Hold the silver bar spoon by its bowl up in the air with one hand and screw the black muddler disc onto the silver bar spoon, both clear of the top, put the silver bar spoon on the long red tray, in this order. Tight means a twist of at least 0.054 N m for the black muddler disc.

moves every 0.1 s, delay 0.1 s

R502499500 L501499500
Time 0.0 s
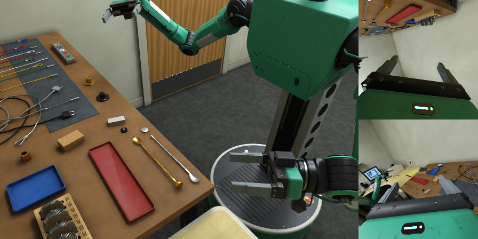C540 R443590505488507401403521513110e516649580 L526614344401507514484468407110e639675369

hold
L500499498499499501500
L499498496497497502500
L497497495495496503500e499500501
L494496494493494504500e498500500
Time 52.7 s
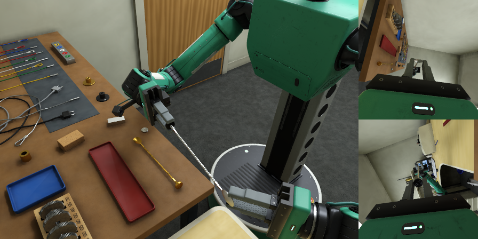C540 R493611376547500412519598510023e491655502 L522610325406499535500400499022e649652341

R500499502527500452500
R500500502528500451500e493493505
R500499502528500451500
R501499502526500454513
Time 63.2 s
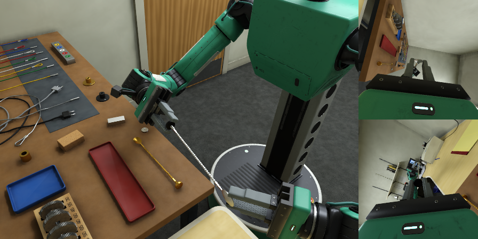C540 R493611376547500412449581473023e494657500 L522610325406499535500400499022e649652341

R500499502527501452500
R500499502528501451500e494495504
R500499502527500452500
R500499501527500452500
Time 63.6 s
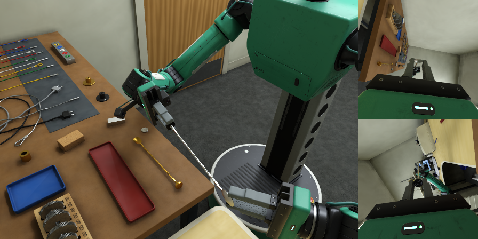C540 R493611376547500412528595515023e491655502 L522610325406499535500400499022e649652341

R500499502528500451500
R500499502528500450500
R501499502526500454513
R501499502518500468500e495494502
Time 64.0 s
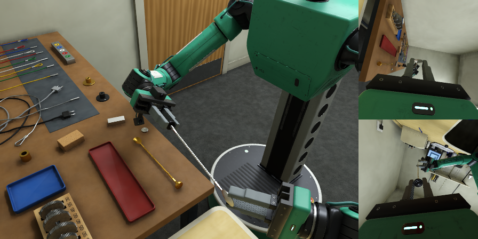C540 R493611376547500412581540543023e487651505 L522610325406500535500400499022e649652341

R500499502510500483500
R501499501502500497500
R501499501495500508500
R501499501485499525500
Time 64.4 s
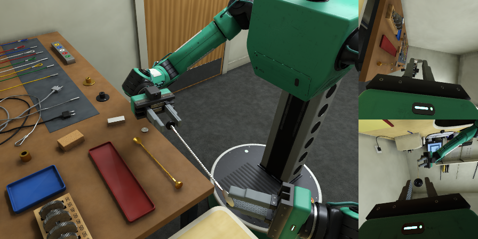C540 R493611376547501412588507547036e486649507 L522610325406499535500400499022e649652341

R500499501477499541500
R500499501473500548500
R500499501473500548500e510510492
R501499501473500548500
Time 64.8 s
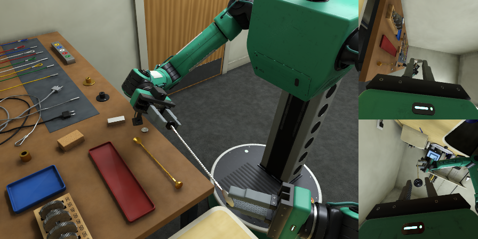C540 R493611376547500412569562537036e488652504 L522610325406499535500400499022e649652341

R500499501472500549500
R501499502472500550500
R501499502472500549500
R500499501473500548500e509507492
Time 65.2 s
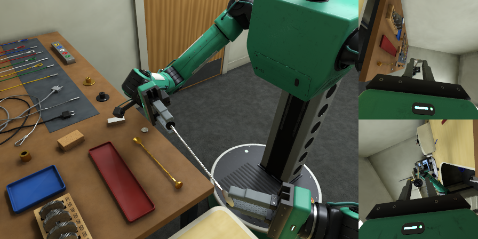C540 R493611376547500412515599508036e492655502 L522610325406499535500400499022e649652341

R500499501472500549500
R501499501472500549500
R500499502472500549500
R500499501473500549500
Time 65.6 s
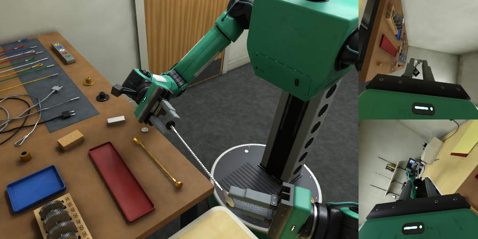C540 R493611376547500412439572468036e495658499 L522610325406499535500400499022e649652341

R500499501473500548500
R501498502473499548500e507504493
R501499502472499549500
R501499501472500549500
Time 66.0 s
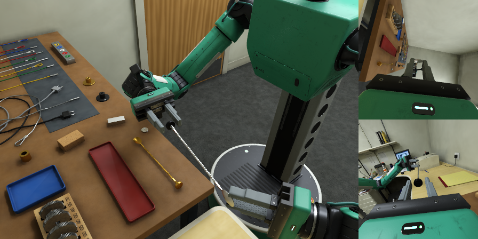C540 R493611376547501412412497453036e497659497 L522610325406499535500400499022e649652341

R500499501472500549500
R500499502472500549500
R500499501473500549500
R500499501473500549500e504502495
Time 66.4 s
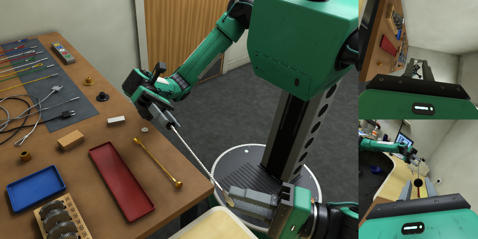C540 R493611376547500412437431466036e499661496 L522610325406499535500400499022e649652341

R500498501474500546485
R501499502482500532500
R500499502490500517500
R500499502496500507500
